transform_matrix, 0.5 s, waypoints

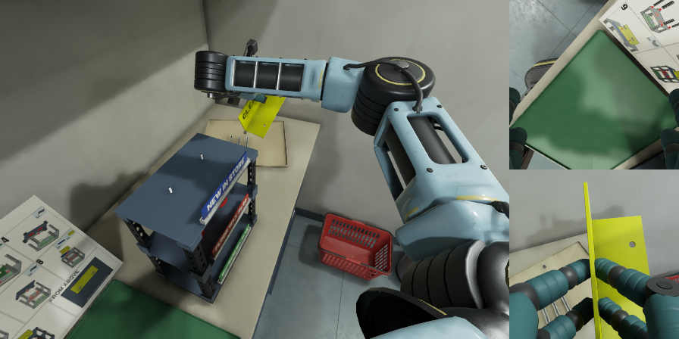R 640 -378 1287, 43 -76 -49, -90 -42 -14, 0, tips 18 -7 129, 19 5 130, -19 9 130, -19 -4 130. L 333 401 1121, -1 -9 -100, 99 -17 0, 112, tips 19 66 131, 19 -66 131, -19 -66 131, -19 66 131. Base. Head -32 44. Camera 124 -43 1576, 61 -38 -70, -53 -85 0
right matrix: 0.098 -0.897 0.431 0.640 -0.502 -0.418 -0.757 -0.378 0.859 -0.142 -0.491 1.287; gripper: 0.000; thumb: 0.018 -0.007 0.129; index: 0.019 0.005 0.130; middle: -0.019 0.009 0.130; ring: -0.019 -0.004 0.130
left matrix: 0.168 0.986 -0.015 0.333 0.982 -0.169 -0.088 0.401 -0.089 0.000 -0.996 1.121; gripper: 0.112; thumb: 0.019 0.066 0.131; index: 0.019 -0.066 0.131; middle: -0.019 -0.066 0.131; ring: -0.019 0.066 0.131
base: 0.000 0.000 0.000
head: -0.557 0.770

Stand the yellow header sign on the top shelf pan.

right matrix: 0.263 -0.873 0.410 0.662 -0.596 -0.481 -0.643 -0.239 0.759 -0.076 -0.647 1.325; thumb: 0.018 0.012 0.118; index: 0.019 -0.026 0.105; middle: -0.019 -0.023 0.108; ring: -0.019 0.023 0.111
left matrix: 0.168 0.986 -0.014 0.332 0.982 -0.169 -0.089 0.402 -0.090 0.001 -0.996 1.121; middle: -0.019 -0.067 0.131
